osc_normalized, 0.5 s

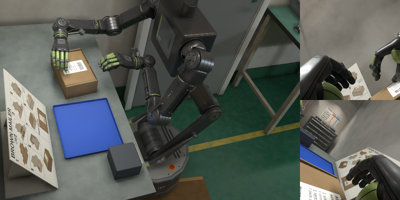R 526 -124 911, 11 63 -77, 13 76 64, 39, tips 18 23 122, 21 78 126, 4 78 125, -12 78 122, -27 81 109. L 354 -72 942, 88 4 -47, -47 1 -88, 30, tips 15 -24 124, 21 -69 125, 4 -69 125, -12 -69 121, -27 -72 110. Base. Camera 776 1087 2112, -36 -58 -73, -92 34 19

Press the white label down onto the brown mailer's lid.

[-0.004, -0.002, 0.025, 0.000, 0.000, 0.000, -0.31, -0.012, -0.040, -0.002, 0.000, 0.000, 0.000, 0.000, 0.000, 0.000, 0.000, 0.000, 0.000, 0.000, 0.000, 0.000, 0.003, 0.031, 0.018, 0.000, 0.000, 0.000, 0.37, 0.000, 0.000, 0.000, 0.000, 0.000, 0.000, 0.000, 0.000, 0.000, 0.000, 0.000, 0.000, 0.000, 0.000, 0.000, 0.000, 0.000, 0.000]
